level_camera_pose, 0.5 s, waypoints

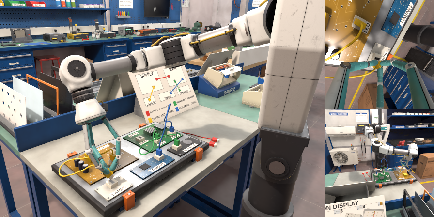R -144 427 604, 33 89 -30, 61 -44 -66, 8, tips 0 -12 199, 7 4 198, -10 7 199. Base. Camera 1377, 1 37 93, 100 -2 0
R464607401533589470561456434008t500500500i500500500m500500500 B500500500

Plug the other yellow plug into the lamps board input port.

R464607401533590470594473520000t500506498i495497499m507495498
